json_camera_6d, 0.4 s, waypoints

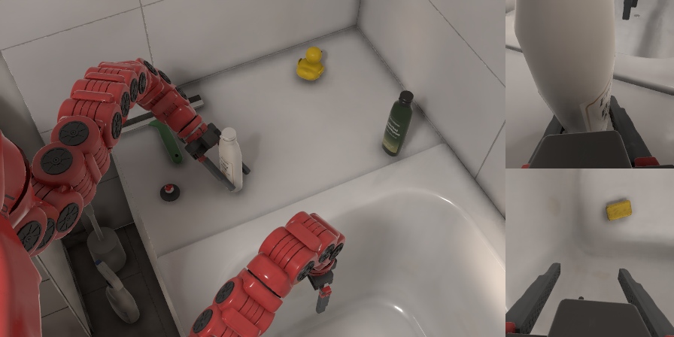R 121 254 1354, 0 55 83, 41 76 -50, 80. L -36 22 1516, 67 72 19, -60 67 -44, 46. Camera 1322, -1 -55 -84
{"right": {"position": [0.121, 0.254, 1.354], "rotation": [0.910, -0.348, 0.225, 0.414, 0.758, -0.504], "gripper": 0.080}, "left": {"position": [-0.036, 0.022, 1.516], "rotation": [0.438, -0.179, -0.881, -0.603, 0.669, -0.435], "gripper": 0.046}}

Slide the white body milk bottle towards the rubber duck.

{"right": {"position": [0.121, 0.254, 1.354], "rotation": [0.910, -0.348, 0.224, 0.414, 0.758, -0.503], "gripper": 0.080}, "left": {"position": [0.021, -0.088, 1.587], "rotation": [0.549, -0.413, -0.727, -0.092, 0.834, -0.544], "gripper": 0.036}}
